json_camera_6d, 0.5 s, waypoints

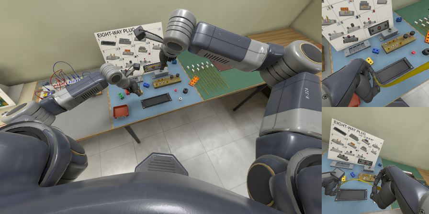R 5 -184 505, -17 47 86, 9 -87 49, 0, tips 19 37 107, 20 52 108, 7 45 63, -10 43 56, -22 42 51. L -120 -77 673, 46 64 61, 22 58 -78, 0, tips 17 -37 106, 19 -51 108, 6 -44 69, -10 -40 62, -21 -39 55. Base. Camera 664, 0 -49 -87
{"right": {"position": [0.005, -0.184, 0.505], "rotation": [-0.982, -0.159, -0.105, 0.088, -0.866, 0.493], "gripper": 0.000, "thumb": [0.019, 0.037, 0.107], "index": [0.020, 0.052, 0.108], "middle": [0.007, 0.045, 0.063], "ring": [-0.010, 0.043, 0.056], "little": [-0.022, 0.042, 0.051]}, "left": {"position": [-0.120, -0.077, 0.673], "rotation": [0.857, -0.499, -0.127, 0.223, 0.583, -0.781], "gripper": 0.000, "thumb": [0.017, -0.037, 0.106], "index": [0.019, -0.051, 0.108], "middle": [0.006, -0.044, 0.069], "ring": [-0.010, -0.040, 0.062], "little": [-0.021, -0.039, 0.055]}, "base": [0.000, 0.000, 0.000]}

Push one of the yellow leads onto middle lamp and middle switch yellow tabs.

{"right": {"position": [0.005, -0.184, 0.506], "rotation": [-0.982, -0.159, -0.104, 0.088, -0.866, 0.493], "gripper": 0.000, "thumb": [0.020, 0.042, 0.105], "index": [0.020, 0.046, 0.104], "middle": [0.007, 0.044, 0.062], "ring": [-0.010, 0.044, 0.055], "little": [-0.022, 0.042, 0.051]}, "left": {"position": [-0.120, -0.077, 0.673], "rotation": [0.857, -0.499, -0.127, 0.223, 0.583, -0.781], "gripper": 0.001, "thumb": [0.017, -0.032, 0.107], "index": [0.019, -0.055, 0.108], "middle": [0.006, -0.044, 0.069], "ring": [-0.010, -0.040, 0.062], "little": [-0.021, -0.039, 0.056]}, "base": [0.000, 0.000, 0.000]}
